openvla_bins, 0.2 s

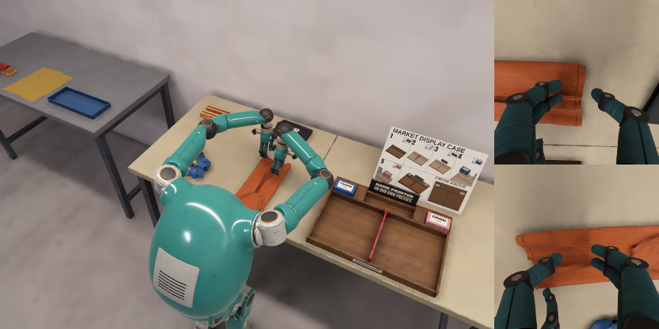R 156 19 1802, -6 72 69, -47 58 -66, 44, tips 0 -31 145, 12 30 147, -12 30 147. L 109 -65 1913, 7 73 68, 49 -62 61, 43, tips 0 31 145, 12 -29 147, -12 -30 147. Base. Camera 2176, -1 -71 -71

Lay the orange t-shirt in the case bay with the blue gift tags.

142 117 147 131 129 127 88 128 128 128 128 128 128 128 128 128 128 130 129 128 128 128 87 128 128 128 128 128 128 128 128 128 128 128 128
